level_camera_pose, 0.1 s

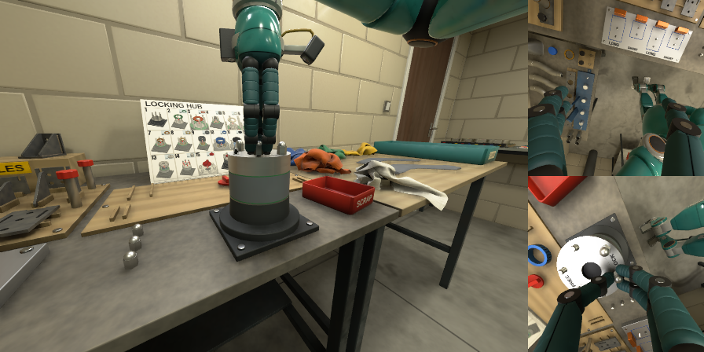R -8 18 256, 0 100 0, 13 0 -99, 0, tips 0 -10 145, 12 8 147, -12 8 146. L -460 -245 -172, 0 100 0, 77 0 64, 126, tips 0 75 145, 12 -74 147, -12 -74 147. Base. Head -40 15. Camera 1018, 0 26 97, 100 0 0
R498505314500600500513500401000t500500500i500500500m500500500 L385439207500600500577500564126t500500500i500500500m500500500 B500500500 E500500

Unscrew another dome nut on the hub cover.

R498504314500600500559500419000t500510495i500492497m500493497
